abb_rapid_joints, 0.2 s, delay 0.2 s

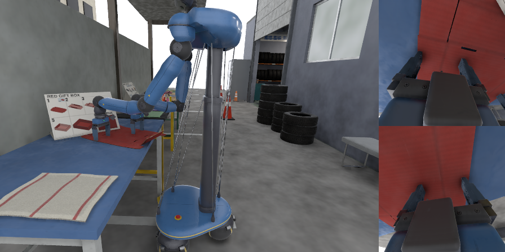R joints -23 -1 108 1 -107 43, 397 -75 816, 0 1 -100, -33 -94 -1, 94. L joints -15 28 67 0 -95 -5, 587 79 815, 1 -1 -100, -34 -94 0, 94. Torso joints 682. Base. Camera 9 1308 1232, 1 -97 -26, -100 -2 3
T_ROB_R: MoveAbsJ [-23.4,-0.8,107.6,0.5,-106.5,43.1], vmax, fine, tool0;
T_ROB_R: g_MoveTo 94.0;
T_ROB_L: MoveAbsJ [-15.0,28.3,67.4,0.3,-95.1,-4.8], vmax, fine, tool0;
T_ROB_L: g_MoveTo 93.6;
Set_torso [681.5];
Set_base [0.0,0.0,0.0];

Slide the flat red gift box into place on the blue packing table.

T_ROB_R: MoveAbsJ [-19.7,-1.6,107.8,0.2,-106.2,31.2], vmax, fine, tool0;
T_ROB_L: MoveAbsJ [-15.5,24.5,72.5,0.1,-96.9,3.9], vmax, fine, tool0;
T_ROB_L: g_MoveTo 93.7;
Set_base [0.1,0.0,0.0];
